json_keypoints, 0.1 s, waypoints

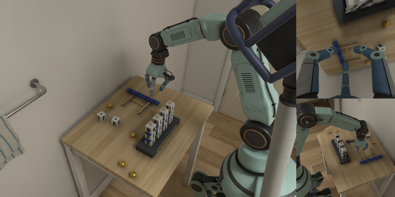R 437 -120 145, 5 4 -100, 80 60 6, 48, tips 0 -32 147, 28 16 147, -27 16 146. Base. Camera 101 727 880, 30 -69 -66, -91 -42 3
{"arm": {"points": [431.7, -124.7, 265.2, 410.1, -140.1, 143.4, 464.3, -99.8, 147.5], "thumb": [0.0, -31.9, 147.0], "index": [27.8, 15.7, 146.7], "middle": [-27.5, 15.6, 146.4]}, "base": [0.0, 0.0, 0.000]}

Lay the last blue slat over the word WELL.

{"arm": {"points": [459.6, -140.3, 235.6, 441.0, -161.5, 114.2, 485.2, -110.7, 117.2], "index": [27.9, 15.7, 146.6], "middle": [-27.6, 15.6, 146.3]}, "base": [0.2, 0.2, 0.000]}
